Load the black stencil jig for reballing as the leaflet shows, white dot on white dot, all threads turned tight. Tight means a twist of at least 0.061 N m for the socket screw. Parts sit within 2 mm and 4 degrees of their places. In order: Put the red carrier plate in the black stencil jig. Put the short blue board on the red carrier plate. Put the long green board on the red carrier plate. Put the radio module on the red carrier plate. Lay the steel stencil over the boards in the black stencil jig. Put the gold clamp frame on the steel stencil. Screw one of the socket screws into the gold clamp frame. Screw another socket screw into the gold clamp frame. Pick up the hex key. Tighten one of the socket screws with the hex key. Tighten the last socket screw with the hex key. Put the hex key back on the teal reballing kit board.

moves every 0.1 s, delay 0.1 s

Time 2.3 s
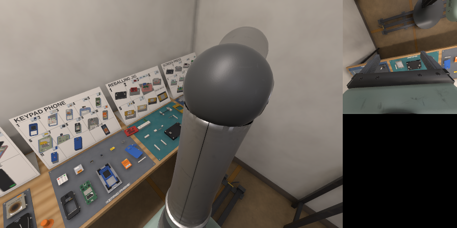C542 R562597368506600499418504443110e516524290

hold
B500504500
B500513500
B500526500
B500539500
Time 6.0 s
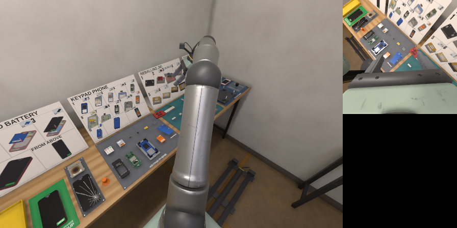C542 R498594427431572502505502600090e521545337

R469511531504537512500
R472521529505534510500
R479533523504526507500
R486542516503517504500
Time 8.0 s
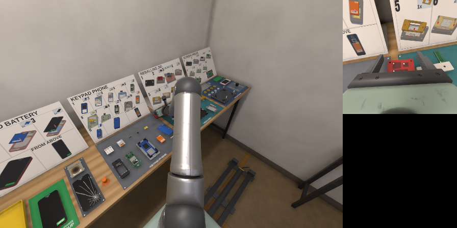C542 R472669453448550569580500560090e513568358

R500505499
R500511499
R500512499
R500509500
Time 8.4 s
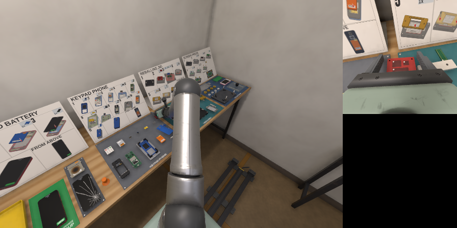C542 R472672452448550569580500560090e513570359

R500506500
R500504500
hold
hold
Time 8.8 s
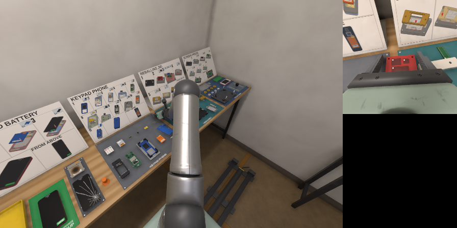C542 R472674453448550569580500560090e513572360

R500500500500500500460
R500500500500500500460
R500500500500500500460
R500500500500501500490
R501500500500501500490
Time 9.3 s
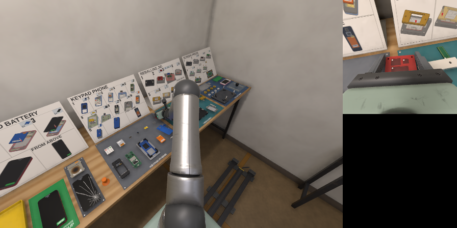C542 R472674453448550569580500560079e513572360

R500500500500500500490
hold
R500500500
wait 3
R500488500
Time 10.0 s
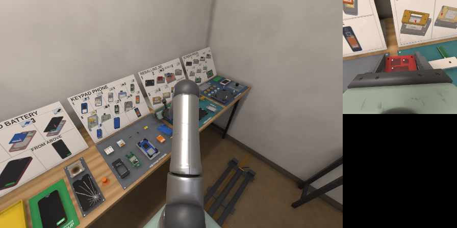C542 R472674453448550569580500560079e513572360

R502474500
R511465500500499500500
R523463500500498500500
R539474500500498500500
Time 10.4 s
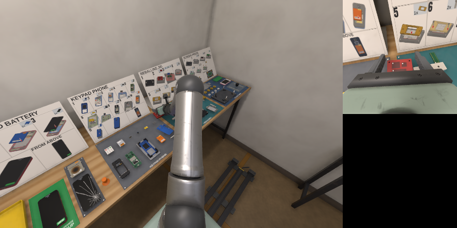C542 R477660453448550569579500561080e517563353

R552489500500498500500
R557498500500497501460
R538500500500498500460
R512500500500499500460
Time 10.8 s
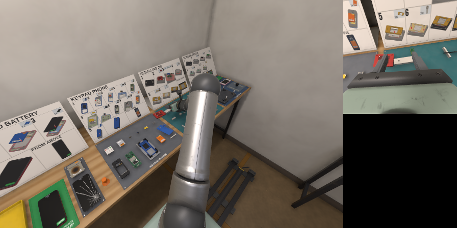C542 R498657452445550567578500563034e528562351

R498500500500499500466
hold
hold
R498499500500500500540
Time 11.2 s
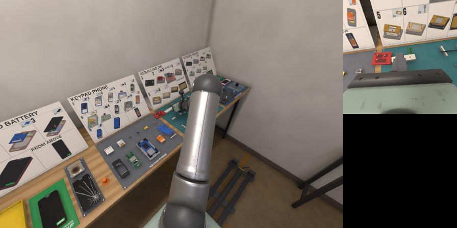C542 R498657452445550567577500564000e528562351

R490494500498500499540
R477490501496501497540
R461493502494502495540
R452502502492503493535
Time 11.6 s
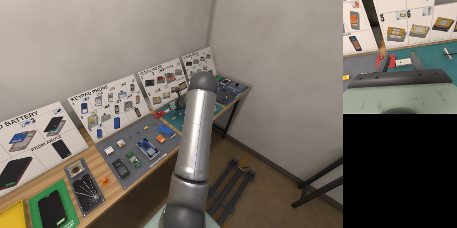C542 R488655453448556565578500563080e521559350

R457518502492502494500
R468532501494502496500
R481534500497501497500
R488526500499500498500
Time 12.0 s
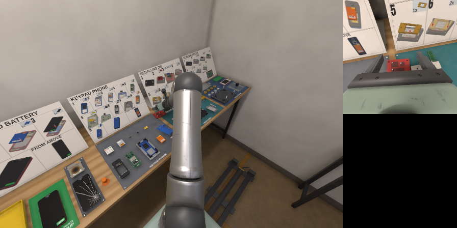C542 R473666453454565560580500561090e512564355

R496515500
hold
hold
hold
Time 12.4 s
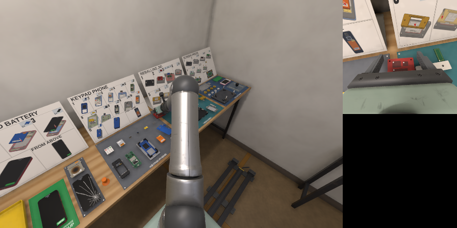C542 R472670453455565560580500560090e511566356

R499506499499500500500
R499511498
R499512499499500499500
R500509499
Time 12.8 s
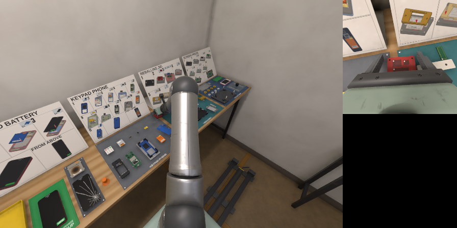C542 R472673453455567559580500560090e510568357

R500506500
R500503500
R500501500
hold
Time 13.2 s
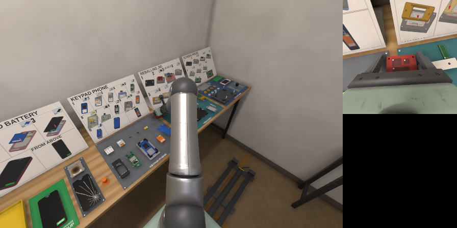C542 R472675453455567559580500560090e510569358

hold
R500500500500500500460
R500500500500500500460
R500500500500500500460
R500500500500500500490
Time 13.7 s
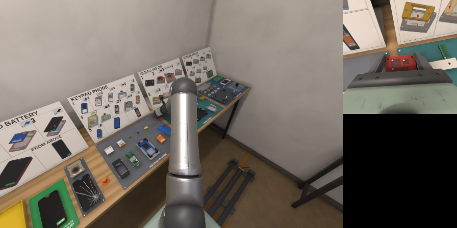C542 R472675453455567559580500560079e510569358

R500500500500500500490
R500500500500500500490
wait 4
R500497500
R500493500
R500490500
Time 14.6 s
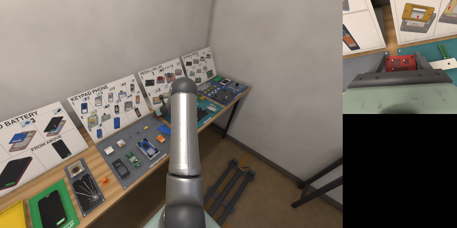C542 R472674453455567560580500560079e510568358

R500489500
R500490500
R502492500
R511491500
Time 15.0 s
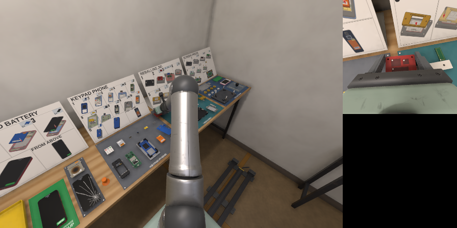C542 R472669453455567559580500560079e511565356

R523488500
R537484499500498501500
R548484500
R555489500500497500500
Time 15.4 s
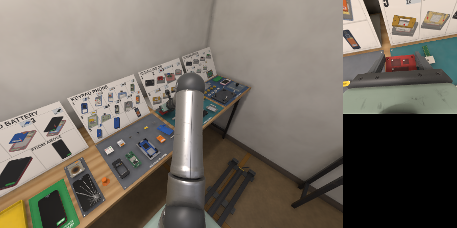C542 R488663453454566559579500562079e517562353

R556494500500497500500
R557497500500497500500
R557499500501497500500
R557501500501497500500
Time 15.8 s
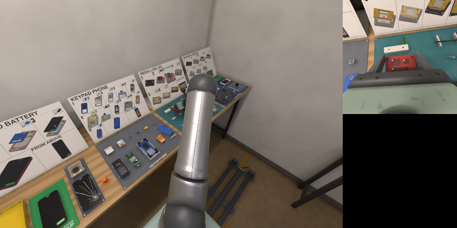C542 R513661453451566557576500566079e527563352

R556503500500497500500
R553504500500497500500
R549506500
R540507500501499500500
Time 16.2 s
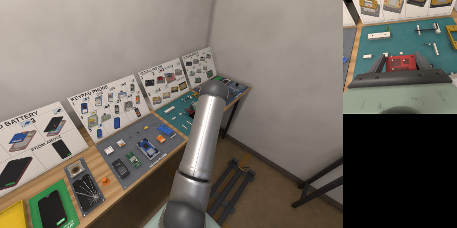C542 R537663453449566555573500569079e538571354

R529506500501499500500
R515503500
hold
hold
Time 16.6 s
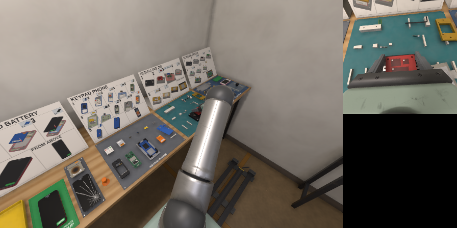C542 R545665453448566555572499569079e542574354

hold
R500500500
R500501500
R500502500499501500500
R500504500499502500500
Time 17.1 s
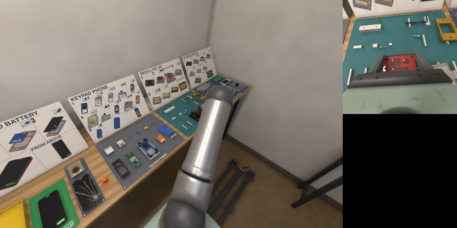C542 R545665453448566555573500569079e542575354

R500506500
R500509500
R500511500
R500510500
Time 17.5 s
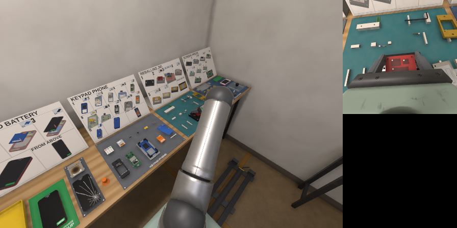C542 R545669453449566555573500568079e542576355

R501507500
hold
R500500500
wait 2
R500500500500500500510
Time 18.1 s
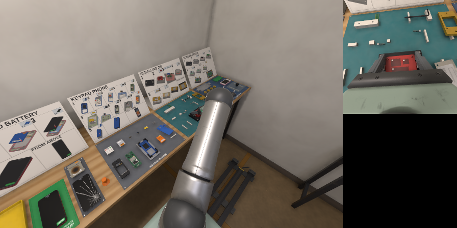C542 R545671453449566555573500568079e543578356

R500500500500500500505
hold
hold
R500493500
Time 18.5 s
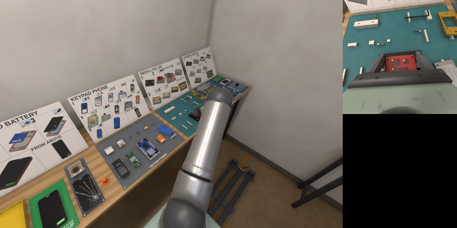C542 R545671453449566555573500568084e543578356

R499481499500501500500
R487477493499503500500
R468483483498507500500
R454491476497509501460
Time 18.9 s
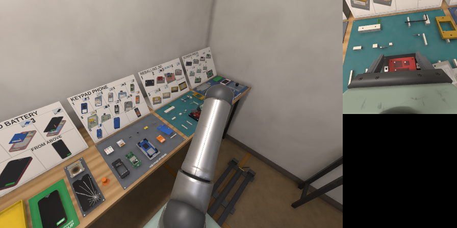C542 R540664451451567556576500565084e538567351

R450497471496510501460
R449500471496510500460
R448500471496510500487
R449500471496510501500
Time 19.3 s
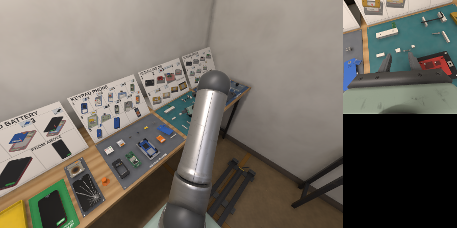C542 R518662438460569560585504552036e528553343

R448500472497510501500
R449502472497510501500
R451506473496510501500
R461511478497508501500
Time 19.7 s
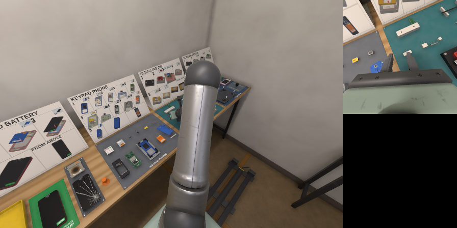C542 R496663425468572562592508538036e513545338

R477518487498506501500
R491517495
R497509499
hold
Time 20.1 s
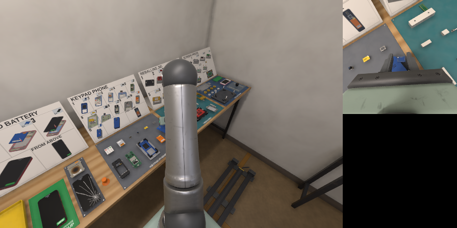C542 R487669420472573562595510531036e504547340

hold
hold
R500510500
R501518501
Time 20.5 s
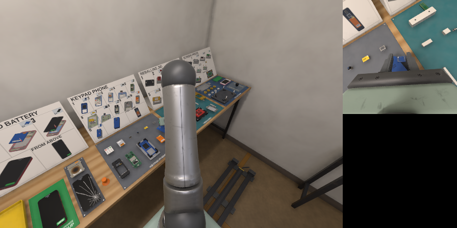C542 R486671420472573562595510531036e503548341

R501514501
R501505500
hold
hold
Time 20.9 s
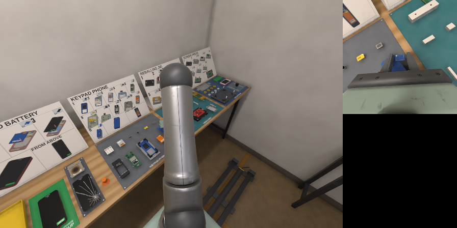C542 R487675420472573562595510531036e503551344

R500499500500500500487
hold
hold
R500500500500500500496
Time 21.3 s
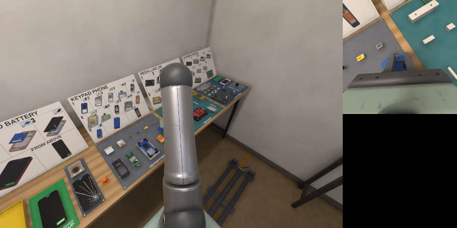C542 R487674420472573562595510531025e503551344

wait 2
R500487500
R502475501500499500500
R517471507502496500500
R533475516504493500500
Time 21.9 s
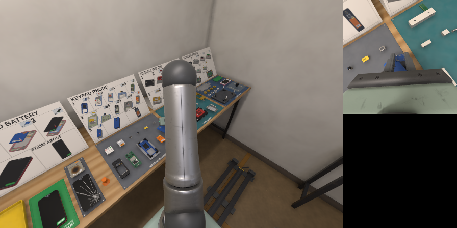C542 R490666422471572563594509534025e508546339

R545485522505491500500
R551495524506489500500
R554500525506489501500
R555500525506489501500
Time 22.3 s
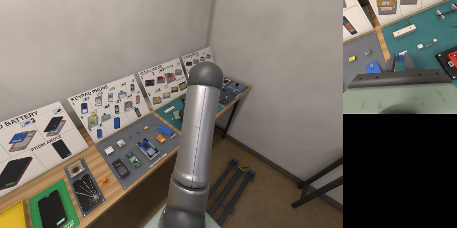C542 R511662432461567563587506548025e526550341

R554500525506489500500
R553501525506489501500
R552503525506489501500
R548507523506490501500
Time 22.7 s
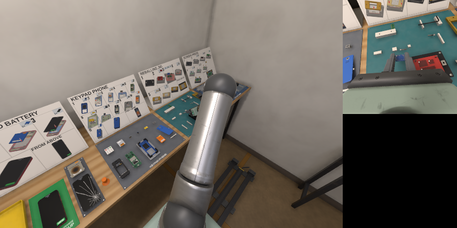C542 R535662444449561561578502563025e540563348

R534513515504493501500
R518518508503496501500
R507513504502498500500
hold
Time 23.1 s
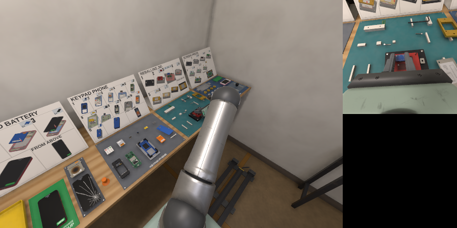C542 R545668448443557559572500569025e547575352

hold
hold
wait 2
R500501500
R500502500
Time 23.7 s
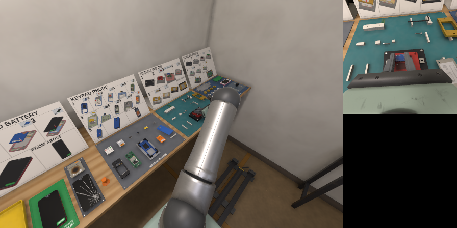C542 R545668448444557559572500569025e547575352

R500502500
R500502500
hold
hold
